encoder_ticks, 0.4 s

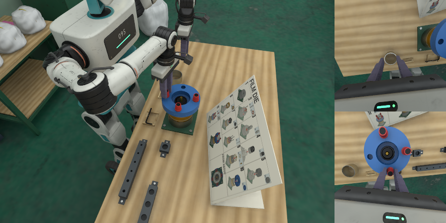R joints 110 25 -95 111 -71 87 -91, 365 -58 180, -2 0 -100, -8 -100 0, 28. L joints 117 54 -100 127 -70 90 -97, 340 200 187, 0 0 -100, 19 -98 0, 46. Torso joints 386. Base. Camera 641 -592 824, -28 54 -79, 90 43 -3
3303,2333,966,3311,1243,3038,1014,28,3378,2662,915,3495,1249,3075,941,46,386,0,0,2048

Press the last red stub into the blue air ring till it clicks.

3310,2334,973,3308,1250,3046,1012,39,3377,2662,915,3496,1248,3074,941,46,386,0,0,2048
